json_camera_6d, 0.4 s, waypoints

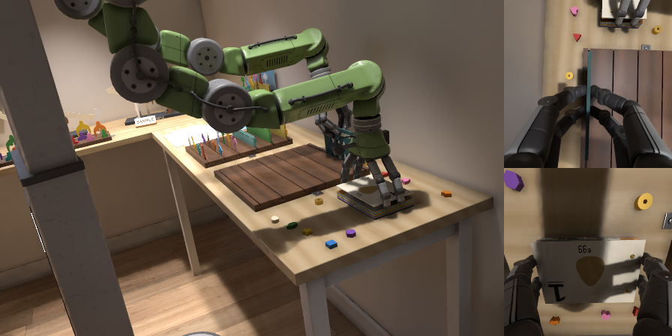R 274 54 1043, 14 93 33, -38 -26 89, 126, tips 19 -79 143, 18 81 142, -18 81 142, -18 -80 143. L 241 -104 1279, 28 96 1, -91 27 -32, 0, tips 18 9 146, 18 -8 147, -18 -8 146, -18 8 147. Base. Camera 454, -16 -93 -34
{"right": {"position": [0.274, 0.054, 1.043], "rotation": [-0.913, 0.253, -0.321, -0.384, -0.261, 0.886], "gripper": 0.126, "thumb": [0.019, -0.079, 0.143], "index": [0.018, 0.081, 0.142], "middle": [-0.018, 0.081, 0.142], "ring": [-0.018, -0.080, 0.143]}, "left": {"position": [0.241, -0.104, 1.279], "rotation": [0.308, -0.083, -0.948, -0.908, 0.272, -0.319], "gripper": 0.000, "thumb": [0.018, 0.009, 0.146], "index": [0.018, -0.008, 0.147], "middle": [-0.018, -0.008, 0.146], "ring": [-0.018, 0.008, 0.147]}, "base": [0.000, 0.000, 0.000]}

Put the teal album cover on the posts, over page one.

{"right": {"position": [0.274, 0.055, 1.044], "rotation": [-0.909, 0.269, -0.317, -0.385, -0.254, 0.887], "gripper": 0.126, "thumb": [0.019, -0.065, 0.148], "index": [0.018, 0.060, 0.149], "middle": [-0.018, 0.062, 0.149], "ring": [-0.018, -0.060, 0.150]}, "left": {"position": [0.241, -0.104, 1.279], "rotation": [0.318, -0.088, -0.944, -0.907, 0.261, -0.330], "gripper": 0.000, "thumb": [0.018, -0.006, 0.140], "index": [0.018, 0.014, 0.136], "middle": [-0.018, 0.011, 0.137], "ring": [-0.018, -0.012, 0.136]}, "base": [0.000, 0.000, 0.000]}
